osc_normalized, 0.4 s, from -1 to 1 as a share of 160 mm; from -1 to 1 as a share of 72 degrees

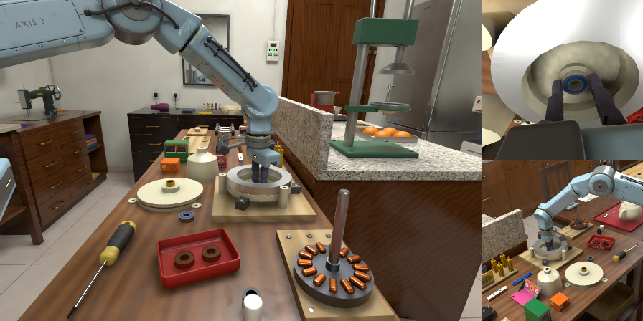R 717 -65 57, 0 -1 -100, -12 -99 1, 33. Base. Camera 323 -576 312, 53 79 -31, 84 -55 2

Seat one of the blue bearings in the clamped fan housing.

[0.004, 0.000, 0.018, 0.000, 0.000, 0.000, 0.99, 0.000, 0.000, 0.000]
